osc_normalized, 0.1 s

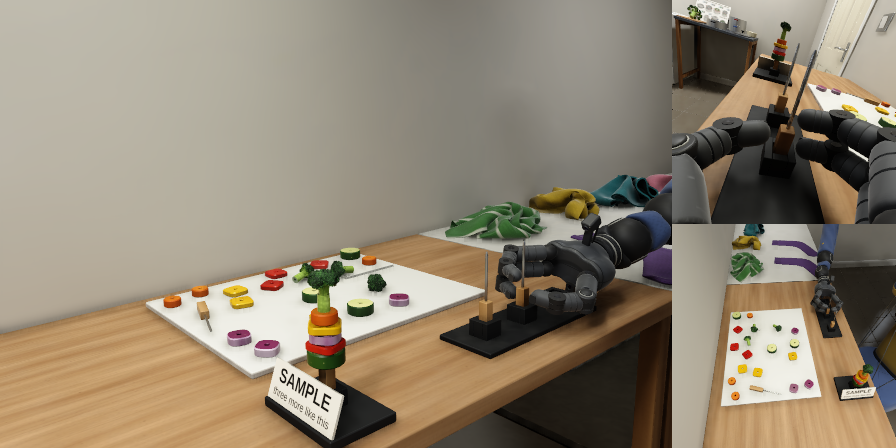R 517 -209 52, 41 90 -12, 90 -38 21, 24, tips 0 -24 159, 15 22 160, -15 23 160. Camera 291 642 349, 52 -82 -21, -85 -53 -4

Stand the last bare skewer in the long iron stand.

[-0.004, -0.014, 0.008, 0.000, 0.000, 0.000, 0.68, 0.000, 0.000, 0.000, 0.000, 0.000, 0.000, 0.000, 0.000, 0.000]
